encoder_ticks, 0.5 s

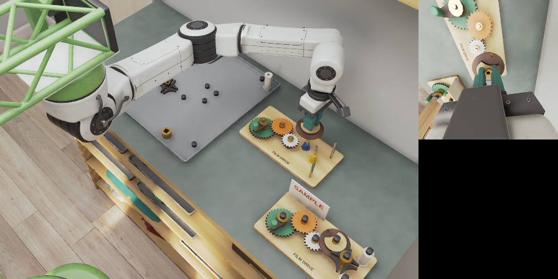R joints -10 79 79 73 -76 -97 -148, 830 -275 951, 0 0 -100, 100 -5 0, 16. Torso joints 406. Base. Camera 87 -632 1916, 42 43 -80, 70 -71 -2
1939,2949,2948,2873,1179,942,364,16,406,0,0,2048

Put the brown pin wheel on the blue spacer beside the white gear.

1944,2939,2951,2861,1186,950,368,0,406,0,0,2048
